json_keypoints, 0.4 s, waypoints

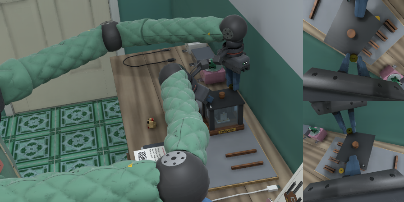R 801 217 917, 60 39 -70, 54 -84 0, 0. L 900 277 920, 0 0 -100, -42 91 0, 22. Camera 518 -1003 1732, 6 84 -54, 99 -14 -9
{"right": {"points": [729.4, 170.6, 1001.9, 795.6, 225.3, 917.4, 806.4, 208.5, 917.4]}, "left": {"points": [900.6, 277.1, 1039.6, 891.5, 296.7, 919.6, 909.2, 258.1, 919.5]}}

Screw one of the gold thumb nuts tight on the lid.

{"right": {"points": [729.8, 170.8, 1000.5, 795.7, 225.4, 915.7, 806.8, 208.2, 915.7]}, "left": {"points": [900.4, 277.4, 1038.5, 906.9, 294.7, 918.5, 892.5, 260.2, 918.5]}}
